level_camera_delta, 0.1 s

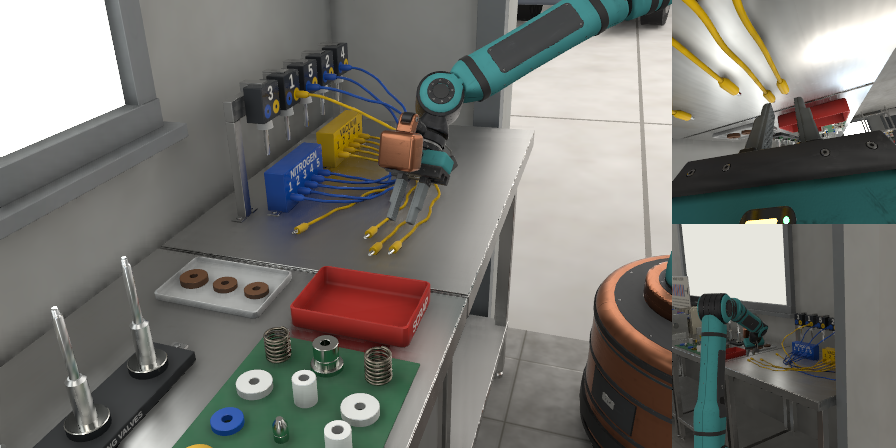R 90 491 1031, -36 77 -53, 83 -1 -56, 27. Camera 1349, -2 44 90, 100 6 0

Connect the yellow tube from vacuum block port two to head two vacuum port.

R493524488500494500500
